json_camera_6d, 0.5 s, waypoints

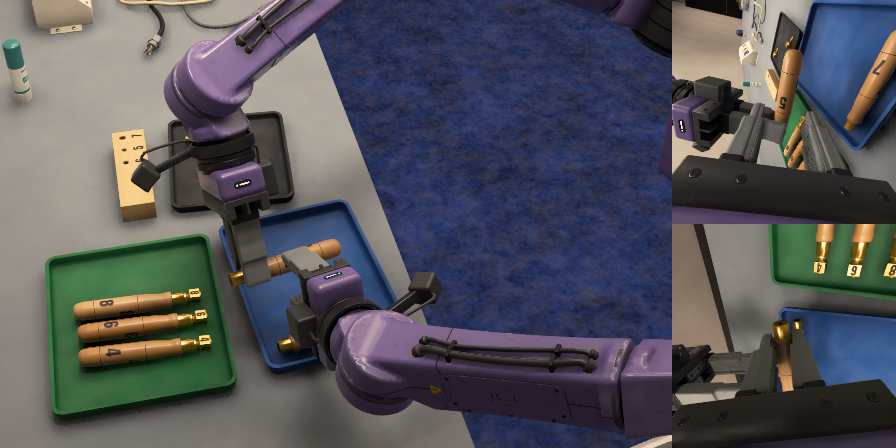R -92 51 1231, 20 94 26, -36 -18 92, 19. L -37 59 1196, -38 -32 87, 15 91 40, 42. Camera 976, -1 -74 -67
{"right": {"position": [-0.092, 0.051, 1.231], "rotation": [-0.912, 0.280, -0.298, -0.355, -0.180, 0.917], "gripper": 0.019}, "left": {"position": [-0.037, 0.059, 1.196], "rotation": [0.913, -0.279, 0.297, 0.148, 0.906, 0.397], "gripper": 0.042}}

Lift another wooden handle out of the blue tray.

{"right": {"position": [-0.091, 0.054, 1.224], "rotation": [-0.912, 0.281, -0.299, -0.351, -0.155, 0.923], "gripper": 0.000}, "left": {"position": [-0.041, 0.056, 1.204], "rotation": [0.913, -0.286, 0.291, 0.154, 0.903, 0.401], "gripper": 0.042}}
